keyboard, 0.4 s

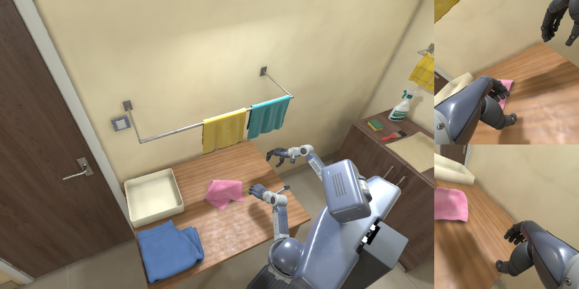R 353 1253 1054, -29 96 0, -78 -24 58, 53, tips 15 13 124, 21 80 126, 4 80 125, -13 81 122, -28 83 109. L 244 1284 838, -2 96 28, 61 23 -76, 42, tips 15 -18 125, 21 -75 125, 4 -75 125, -12 -75 122, -28 -76 109. Base. Camera 2159, 0 72 70, 100 0 0

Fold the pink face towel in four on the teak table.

R> a37 f3 s13 q6 l2 x1 L> a44 f17 w7 k5 q10 l2 x13 thumb 1 -8 -2 index 0 4 -1 middle 0 2 -1
